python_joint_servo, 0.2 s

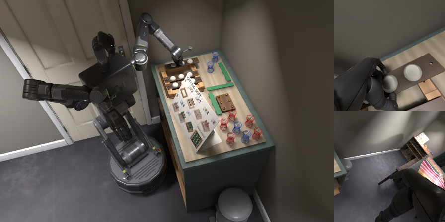R joints -10 146 39 114 -63 58 -124, 397 -175 463, 0 0 -100, 100 0 0, 96, tips 15 -12 123, 21 106 124, 4 106 125, -13 107 122, -28 104 102. L joints 72 139 -112 125 53 -75 158, -33 616 100, 19 15 -97, 90 -43 11, 31, tips 15 -15 111, 16 -78 110, 6 -45 63, -10 -42 56, -22 -42 51. Torso joints 369. Base. Camera 1188 -463 1607, -50 36 -79, 66 75 -8
right.servo_j([-0.171, 2.542, 0.677, 1.985, -1.099, 1.015, -2.172])
right.gripper.move(0.096)
right.move_thumb(0.015, -0.012, 0.123)
right.move_index(0.021, 0.106, 0.124)
right.move_middle(0.004, 0.106, 0.125)
right.move_ring(-0.013, 0.107, 0.122)
right.move_little(-0.028, 0.104, 0.102)
left.servo_j([1.250, 2.418, -1.952, 2.189, 0.928, -1.315, 2.764])
left.gripper.move(0.031)
left.move_thumb(0.015, -0.015, 0.111)
left.move_index(0.016, -0.078, 0.110)
left.move_middle(0.006, -0.045, 0.063)
left.move_ring(-0.010, -0.042, 0.056)
left.move_little(-0.022, -0.042, 0.051)
torso.move(0.369)
base.move(0.000, 0.000, 0.000)

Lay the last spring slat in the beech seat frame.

right.servo_j([-0.172, 2.544, 0.678, 1.984, -1.099, 1.014, -2.171])
left.servo_j([1.269, 2.411, -2.029, 2.269, 0.865, -1.323, 2.865])
left.gripper.move(0.016)
left.move_thumb(0.018, -0.035, 0.105)
left.move_index(0.019, -0.061, 0.105)
left.move_ring(-0.010, -0.043, 0.056)
left.move_little(-0.022, -0.042, 0.050)
